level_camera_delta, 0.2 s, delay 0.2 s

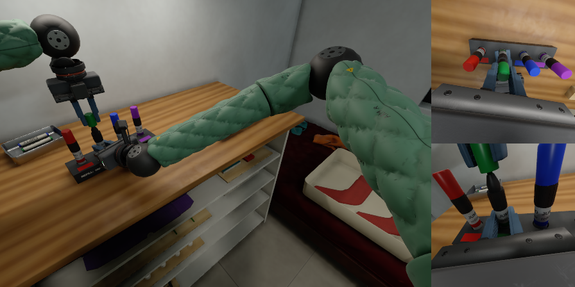R -357 381 501, -84 17 52, 52 0 85, 21. L -354 285 500, 0 100 0, 78 0 63, 22. Base. Camera 437, 0 59 80, 100 0 0

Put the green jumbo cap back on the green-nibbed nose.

R500500500500500500480 L500505499500500500478
